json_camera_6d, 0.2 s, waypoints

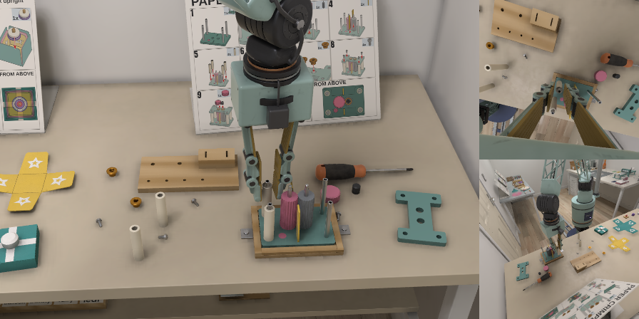R 50 46 1169, 0 77 63, 98 -11 14, 26. Base. Camera 869, 0 -77 -63
{"arm": {"position": [0.050, 0.046, 1.169], "rotation": [-0.178, -0.624, 0.761, 0.984, -0.112, 0.138], "gripper": 0.026}, "base": [0.000, 0.000, 0.000]}

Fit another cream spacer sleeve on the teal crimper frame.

{"arm": {"position": [0.050, 0.042, 1.166], "rotation": [-0.178, -0.625, 0.760, 0.984, -0.112, 0.138], "gripper": 0.026}, "base": [0.000, 0.000, 0.000]}
